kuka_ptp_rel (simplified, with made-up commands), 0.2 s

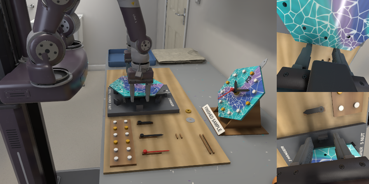R joints -17 21 29 112 -3 19 -70, 363 -99 95, -2 -2 -100, -100 1 1, 50. L joints -9 21 27 116 -3 16 -79, 366 144 95, 0 1 -100, -100 1 0, 51. Torso joints 719. Base. Camera 262 -889 530, 11 88 -46, 99 -12 0

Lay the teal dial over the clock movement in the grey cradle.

R: PTP_REL {A1 -0.08, A2 1.47, A3 0.59, A4 -0.86, A5 -0.15, A6 -1.24, A7 -0.05}
R: GRIP(49.8)
L: PTP_REL {A1 0.06, A2 1.29, A3 0.68, A4 -0.62, A5 0.10, A6 -1.53, A7 0.11}
L: GRIP(50.6)
